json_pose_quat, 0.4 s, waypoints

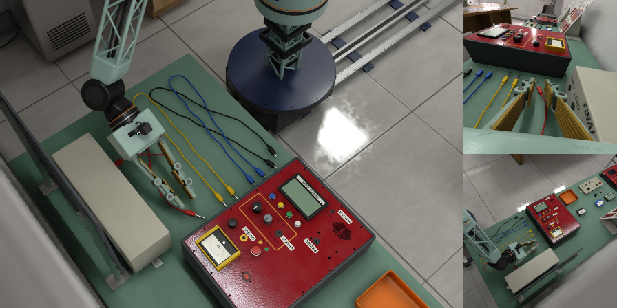R 882 512 65, -7 85 -53, 100 7 -1, 28. Base. Camera 1179 1069 1356, -32 -39 -87, -78 63 1
{"arm": {"position": [0.882, 0.512, 0.065], "rotation": [0.358, -0.596, -0.640, -0.329], "gripper": 0.028}, "base": [0.000, 0.000, 0.000]}

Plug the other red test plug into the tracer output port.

{"arm": {"position": [0.881, 0.517, 0.047], "rotation": [0.356, -0.596, -0.639, -0.331], "gripper": 0.044}}
